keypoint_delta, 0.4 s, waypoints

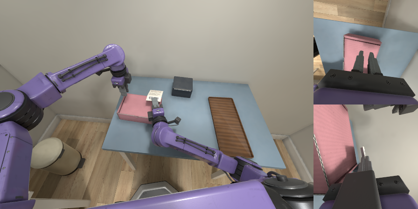R -11 516 413, -17 10 98, -2 -99 10, 0. L -165 493 452, 0 100 0, 16 0 99, 17. Base. Head -8 53. Camera 634, 0 80 60, 100 0 0

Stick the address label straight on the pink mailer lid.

R420503458499494501499503500 L500500500 B500500500
